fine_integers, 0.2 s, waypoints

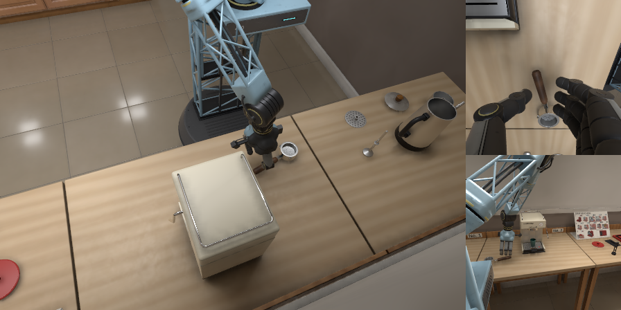R 600 -124 87, 1 14 -99, -100 5 0, 43, tips 0 -34 176, 30 32 178, 0 32 178, -30 32 178. Base. Camera 1026 -452 958, -45 23 -86, 35 93 6
59964,-12396,8661,-20998,21983,1433,4271,0,-3407,17609,3034,3171,17801,0,3193,17798,-3034,3163,17810,0,0,0

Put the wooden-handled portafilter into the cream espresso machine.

60435,-9823,7938,-23695,20278,399,4295,0,-3371,17664,3034,3152,17807,0,3176,17803,-3034,3147,17815,7,0,0
